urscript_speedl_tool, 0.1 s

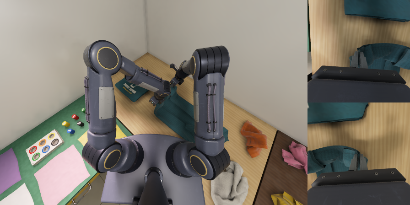R 149 653 532, -21 96 20, 68 0 73, 7. L 6 652 376, -21 96 19, 68 0 73, 4. Base. Head 3 60. Camera 1544, 0 87 49, 100 0 0

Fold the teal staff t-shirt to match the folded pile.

speedl(in_tool([-0.059, 0.002, -0.114, 0.00, 0.11, 0.00]), a=5) # right
rq_move(237) # right
speedl(in_tool([-0.057, -0.005, -0.102, -0.03, 0.10, -0.02]), a=5) # left
rq_move(253) # left
set_base([0.000, 0.000, 0.00])
set_head([0.00, 0.00])
